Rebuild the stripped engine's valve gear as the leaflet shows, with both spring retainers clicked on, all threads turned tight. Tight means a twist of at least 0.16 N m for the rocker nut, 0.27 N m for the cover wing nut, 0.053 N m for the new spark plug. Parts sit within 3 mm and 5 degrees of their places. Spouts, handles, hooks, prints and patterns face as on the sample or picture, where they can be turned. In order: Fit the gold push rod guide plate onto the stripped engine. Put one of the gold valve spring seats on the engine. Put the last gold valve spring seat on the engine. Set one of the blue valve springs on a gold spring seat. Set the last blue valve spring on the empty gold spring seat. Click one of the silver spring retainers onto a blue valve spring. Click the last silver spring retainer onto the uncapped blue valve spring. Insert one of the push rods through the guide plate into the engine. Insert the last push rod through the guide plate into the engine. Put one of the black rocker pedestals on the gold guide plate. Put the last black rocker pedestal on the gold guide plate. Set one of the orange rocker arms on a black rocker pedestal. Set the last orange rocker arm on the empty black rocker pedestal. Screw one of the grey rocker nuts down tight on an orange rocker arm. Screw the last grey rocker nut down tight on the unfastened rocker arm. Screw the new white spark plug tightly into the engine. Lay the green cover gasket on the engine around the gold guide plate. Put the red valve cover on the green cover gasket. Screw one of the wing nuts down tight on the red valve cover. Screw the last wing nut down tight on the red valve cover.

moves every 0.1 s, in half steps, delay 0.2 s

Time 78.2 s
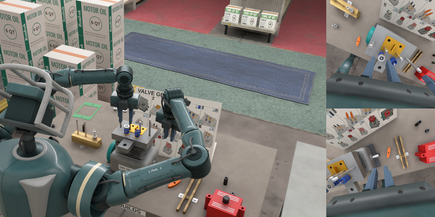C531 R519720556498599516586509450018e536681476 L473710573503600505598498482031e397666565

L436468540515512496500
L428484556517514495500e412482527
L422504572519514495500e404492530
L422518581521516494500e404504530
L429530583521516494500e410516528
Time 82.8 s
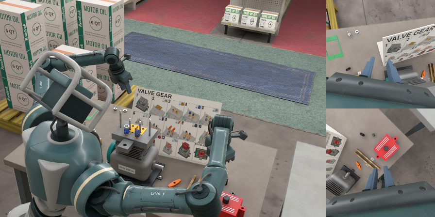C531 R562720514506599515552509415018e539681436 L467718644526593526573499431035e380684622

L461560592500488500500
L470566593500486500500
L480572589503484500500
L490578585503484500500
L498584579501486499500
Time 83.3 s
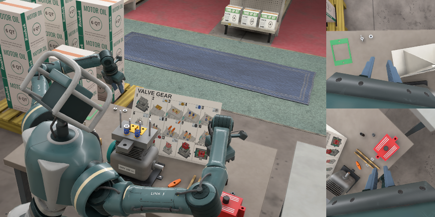C531 R562720514506599515552509415018e539681436 L457733668522593529580499441035e376691623

L504588574500484500500e541508511
L511592567501484499500e551510512
L517594561501482499500e558518511
L516590551501484499500e561524511
L517578541501486499500
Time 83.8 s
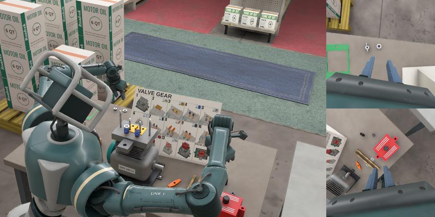C531 R562720514506599515552509415018e539681436 L458757687518593532588499453035e388695626

L515558527501488499500
L512540516501492499500
L505524509
L504512504501498499500
hold
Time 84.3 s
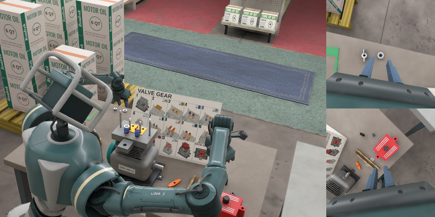C531 R562720514506599515552509415018e539681436 L461771694515593534592499461035e398701627

hold
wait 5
L497500500
hold
hold
hold
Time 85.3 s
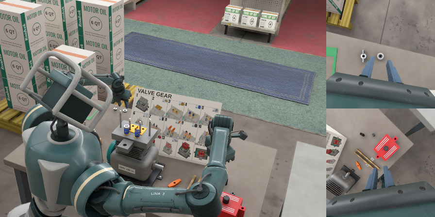C531 R562720514506599515552509415018e539681436 L461772695516592535592499461035e398701627

L501510501
L503520506
L505534511
L507540516
L507536513501500501500
L503524509
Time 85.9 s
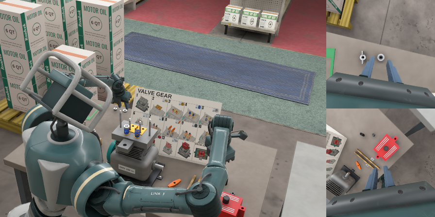C531 R562720514506599515552509415018e539681436 L461777696516592535592499461035e402704627

L501510504
hold
hold
L500500500500500500465
hold
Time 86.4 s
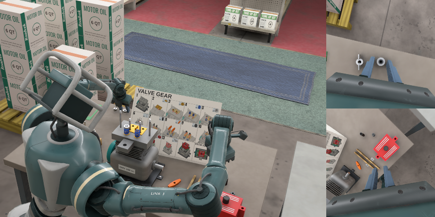C531 R562720514506599515552509415018e539681436 L462781698515592535592500462035e404706627

hold
hold
hold
hold
hold
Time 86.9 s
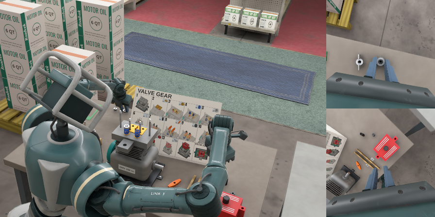C531 R562720514506599515552509415018e539681436 L462781698515592535592500462022e404707627

hold
L500486500
L500468497
L497438489
L495418474e463452502
L495404460
L496404449499500501500
L496408440
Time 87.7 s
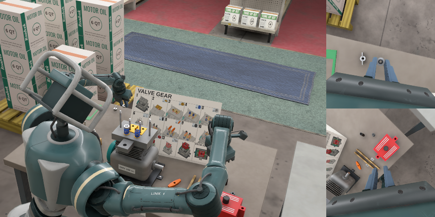C531 R562720514506599515552509415018e539681436 L461767694515592536592500461022e396697627

L496412432
L499416426
L500420422e465474489
L502424418e471476489
L503426414e478480491
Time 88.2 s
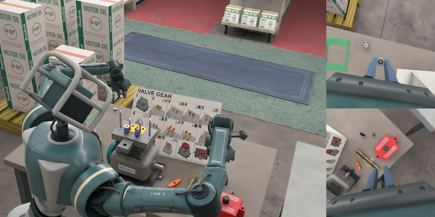C531 R562720514506599515552509415018e539681436 L460743677515592536592500461022e384690624

L505430412e485482493
L508434410e490478493
L508438407
L509440405
L512444403
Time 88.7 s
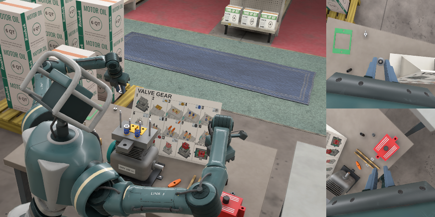C531 R562720514506599515552509415018e539681436 L461725655515592536592500461022e380685622

L515448400
L516452399e523460492
L516456399e529454489
L521458397
L522462396
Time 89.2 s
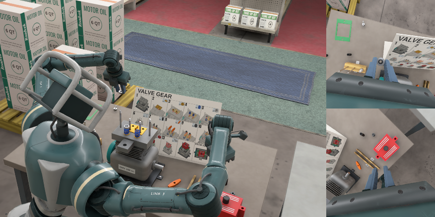C531 R562720514506599515552509415018e539681436 L464711629515592535592500461022e385676620

L524468394
L526474395e553446477
L529480395
L532484395
L536494393
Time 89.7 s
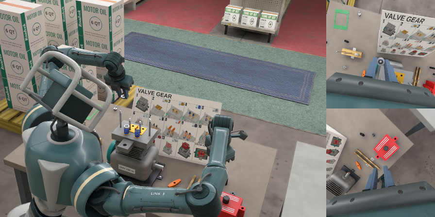C531 R562720514506599515552509415018e539681436 L470702601514592535592500461022e398662615

L541504398e573456458
L542518408
L539530422
L535542444
L529548464
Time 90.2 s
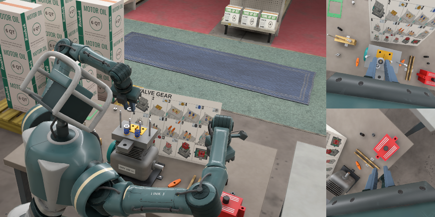C531 R562720514506599515552509415018e539681436 L480703575514593535592501461022e418652605

L520544486
L511534497
L506522503
L503512503
hold
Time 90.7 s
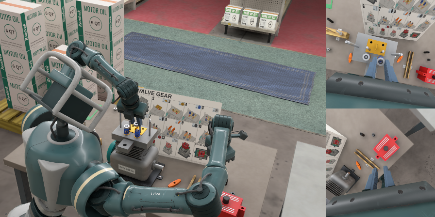C531 R562720514506599515552509415018e539681436 L486714569514593535592500461022e426654603

hold
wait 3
L500508500500500497500
L500518500500502494500
L499522501
L499518501e501500499
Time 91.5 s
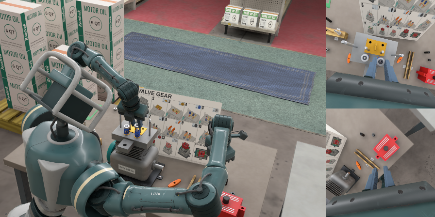C531 R562720514506599515552509415018e539681436 L486716569516592535592499461022e426655604

L500518500
L499520501
L500516503
L501516504
hold
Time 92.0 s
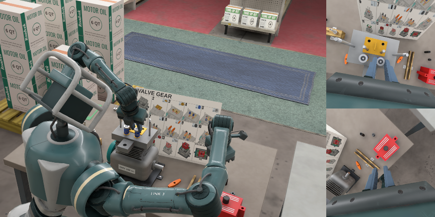C531 R562720514506599515552509415018e539681436 L486720569518592535592497460022e426655604

hold
L500510503
L500506503
L500500503
L500496503
hold
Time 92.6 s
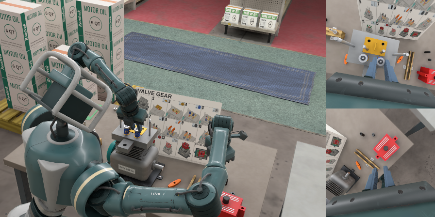C531 R562720514506599515552509415018e539681436 L486720569517592535592498460022e426656604

hold
hold
L500498503501498501510
L500498503501498501509
hold
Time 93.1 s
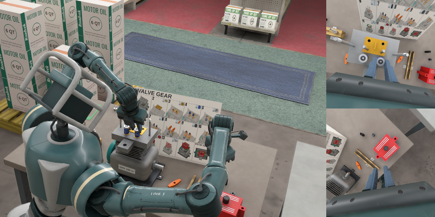C531 R562720514506599515552509415018e539681436 L486720569517592534592498461026e426656604

hold
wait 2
L499488499500502500500
L499472501499504501500
L500454514494510506500
L501442530490514510500
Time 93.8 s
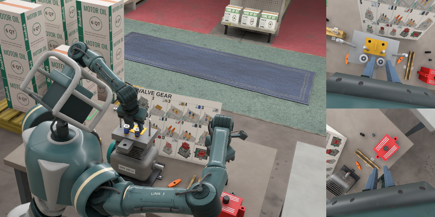C531 R562720514506599515552509415018e539681436 L486717569516593534592499460031e426655604

L497440552487520512500
L496442571488522514488
L492452588488524514500
L489464593487524512500e458526529
L485476597486524511500e460528527
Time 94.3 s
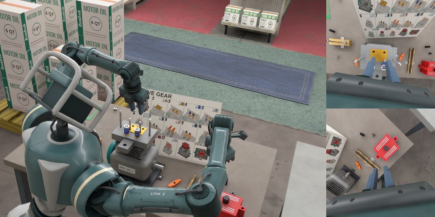C531 R562720514506599515552509415018e539681436 L485702584511597522583503444021e416659611

L482484600486524511500e467530526
L481492601486524511500e475532523
L479500600487522510500e480530519
L478506593488522508500e483528517
L478510584490520507500e487522512
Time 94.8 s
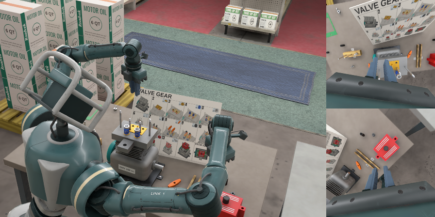C531 R562720514506599515552509415018e539681436 L481698610505600507569502428019e408667618

L484510565493514504500
L489508541496508504500
L495502518499504501500
hold
hold
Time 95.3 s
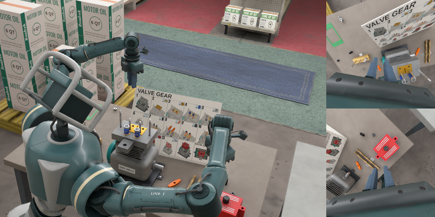C531 R562720514506599515552509415018e539681436 L477700625501600500560499420019e406671620

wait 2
B500500501
B499500508
B497499520
B494498536
B492497550
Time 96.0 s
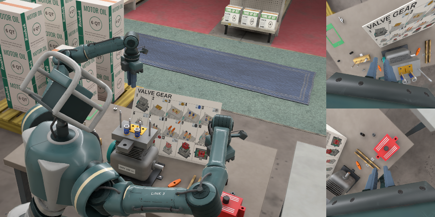C531 R562720516506599515553509416018e540681438 L475700625501600500562499421019e402671619

B490497560
B489496568
B489496573
B489496576
B489496574
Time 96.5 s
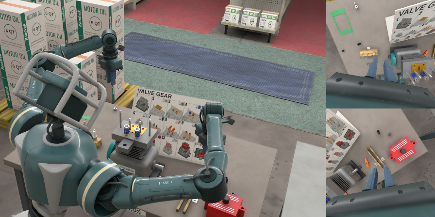C531 R552720539503599516569509428018e548681461 L445700629502600501576499435019e373671607

B489496569
B490496561
B492497550
B494498537
B497499522
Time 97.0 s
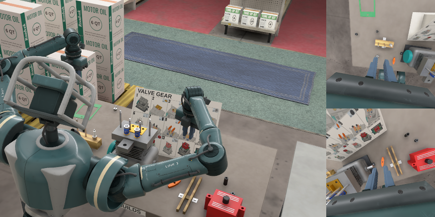C531 R535720565499599516585509447018e550681486 L409700624502600501590499456019e346671586

hold
hold
hold
hold
hold
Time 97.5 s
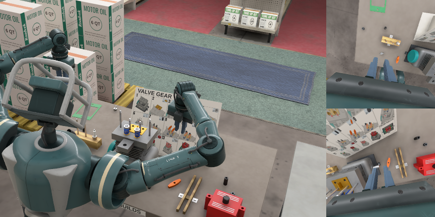C531 R530720570498599516587509452018e550681490 L401700623501600501592499461019e342671583

hold
R492490510502498500500
R483480523502494500500
R457474541504486499500
R433474555507482496500
R414482562509480496500
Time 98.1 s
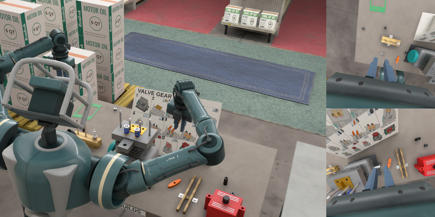C531 R528717573498599517589510455018e548679495 L401700622501600501592499461019e342671583

R404492562509480496500e465480566
R397504558508480498500e460480565
R396510554508480498500e458484564
R395516550507480496500
R394520548509482496500
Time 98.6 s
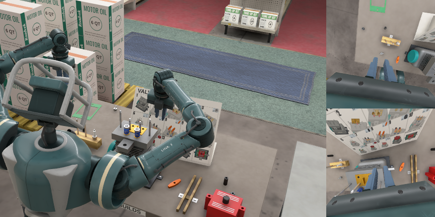C531 R504715588497597523596509472018e538674512 L401700623501600501592499461019e342671583

R394526546510482498500
R395528544508482498500
R397532541507484496500e438500560
R396534540507486496500e434502557
R396536538507486496500e429508556
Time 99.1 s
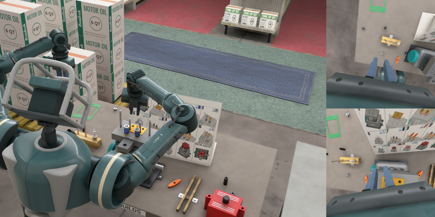C531 R476721601496596529599507489018e524674529 L401700622501600501592499461019e342671583

R395538536505486497500e426514553
R395540536505486497500e422516550
R397542533505486497500
R397544533507488496500
R401544532507490496500
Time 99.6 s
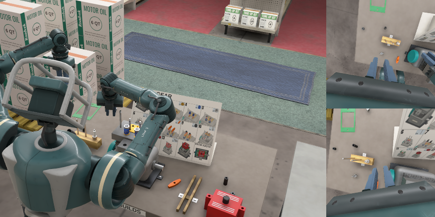C531 R449731611496594533600504502018e504677543 L401700622501600501592499461019e342671583

R410542528506490499500
R425536522504492499500
R448526517504494499500
R465518510
R483510506
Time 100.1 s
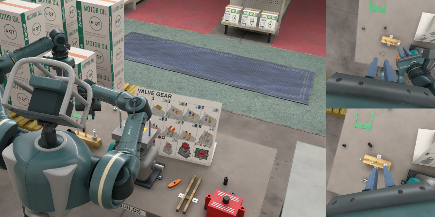C531 R426742618496593537599501510018e484685549 L401700623501600501592499461019e342671583

R493506504
hold
R498502500
hold
R500500500
